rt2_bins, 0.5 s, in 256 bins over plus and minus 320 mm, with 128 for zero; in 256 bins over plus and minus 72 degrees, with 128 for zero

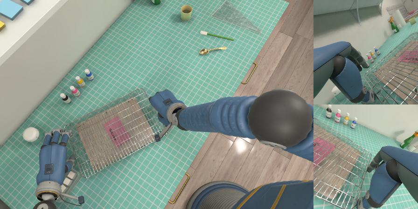R 690 -181 994, 1 1 -100, 89 -45 1, 73, tips 21 7 198, 24 143 200, 10 70 117, -18 65 104. L 942 188 1021, 37 -37 -85, -57 63 -52, 91, tips 26 -16 198, 37 -133 200, 7 -133 200, -22 -134 194. Camera 454 110 2073, 25 -28 -93, -81 -58 -4

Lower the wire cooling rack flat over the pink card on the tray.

0 128 128 125 128 128 128 133 128 128 128 128 128 128 128 128 128 128 128 128 128 128 124 128 128 128 135 128 128 128 128 128 128 128 128 128 128 128 128
